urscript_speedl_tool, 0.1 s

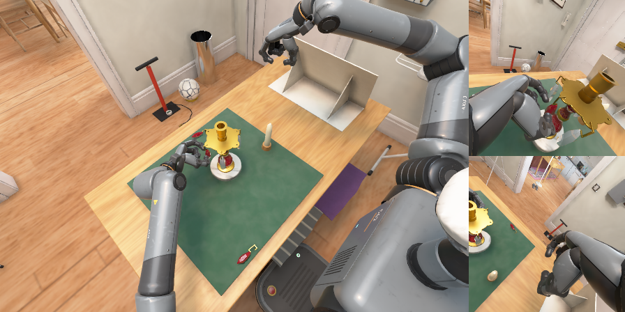R 123 421 601, 11 99 -4, -81 11 57, 16, tips 17 23 107, 26 69 109, 6 44 74, -13 40 66. L -111 613 398, 80 51 31, 44 -16 -88, 11, tips 17 -27 108, 26 -65 109, 6 -44 75, -13 -40 66. Camera 762, -3 84 54, 100 3 0

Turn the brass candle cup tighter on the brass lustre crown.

speedl(in_tool([0.000, 0.000, 0.000, 0.00, 0.00, 0.00]), a=5) # right
rq_move(212) # right
set_thumb([0.000, 0.000, 0.000]) # right
set_index([0.000, 0.000, 0.000]) # right
set_middle([0.000, 0.000, 0.000]) # right
set_ring([0.000, 0.000, 0.000]) # right
speedl(in_tool([0.000, 0.003, -0.072, 0.00, 0.00, 0.00]), a=5) # left
rq_move(225) # left
set_thumb([0.000, 0.000, 0.000]) # left
set_index([0.000, 0.000, 0.000]) # left
set_middle([0.000, 0.000, 0.000]) # left
set_ring([0.000, 0.000, 0.000]) # left
